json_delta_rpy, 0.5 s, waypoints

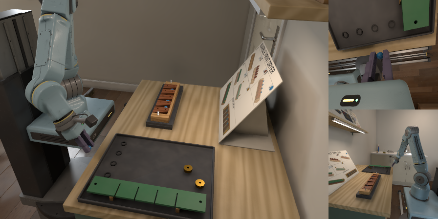R 324 -346 76, 47 2 -88, 2 -100 -1, 15. Base. Camera 655 -872 575, -16 84 -53, 98 20 2

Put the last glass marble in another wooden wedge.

{"arm": {"position": {"x": 58.8, "y": 146.1, "z": 20.9}, "rotation": {"roll": 0.0, "pitch": 1.4, "yaw": 9.2}, "grip": 0.18}, "base": {"forward": 0.0, "left": -0.2, "turn_left": 0.0}}
